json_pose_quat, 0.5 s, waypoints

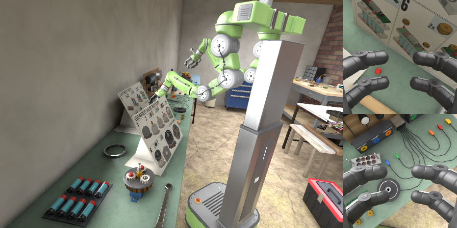R 665 -81 399, 61 11 -78, 19 -98 1, 27, tips 18 -21 131, 18 21 130, -18 21 131, -18 -22 131. L 482 379 140, 12 52 -85, 98 -22 1, 27, tips 19 22 131, 18 -21 130, -18 -21 130, -18 21 130. Base. Camera -547 990 564, 74 -57 -36, -58 -81 8
{"right": {"position": [0.665, -0.081, 0.399], "rotation": [0.029, -0.939, -0.092, -0.329], "gripper": 0.027, "thumb": [0.018, -0.021, 0.131], "index": [0.018, 0.021, 0.130], "middle": [-0.018, 0.021, 0.131], "ring": [-0.018, -0.022, 0.131]}, "left": {"position": [0.482, 0.379, 0.140], "rotation": [0.170, -0.751, -0.601, -0.217], "gripper": 0.027, "thumb": [0.019, 0.022, 0.131], "index": [0.018, -0.021, 0.130], "middle": [-0.018, -0.021, 0.130], "ring": [-0.018, 0.021, 0.130]}, "base": [0.000, 0.000, 0.000]}

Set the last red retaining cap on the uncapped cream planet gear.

{"right": {"thumb": [0.018, -0.022, 0.131], "middle": [-0.018, 0.021, 0.130], "ring": [-0.018, -0.021, 0.131]}, "left": {"position": [0.422, 0.399, 0.040], "rotation": [0.211, -0.605, -0.749, -0.168], "index": [0.018, -0.022, 0.131], "middle": [-0.018, -0.022, 0.131], "ring": [-0.018, 0.022, 0.131]}}
